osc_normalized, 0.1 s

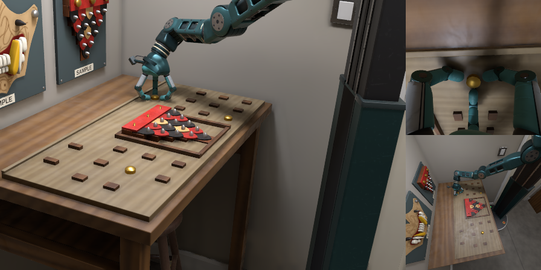R 473 -359 15, 0 0 -100, -81 -59 0, 38, tips 0 -28 136, 24 14 137, -24 14 137. Base. Camera 336 1295 601, -2 -92 -39, -100 -1 7

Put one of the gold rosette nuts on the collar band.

[0.000, 0.000, 0.000, 0.000, 0.000, 0.000, 0.54, 0.000, 0.011, 0.001, -0.021, -0.011, -0.001, 0.018, -0.013, -0.001, 0.000, 0.000, 0.000]
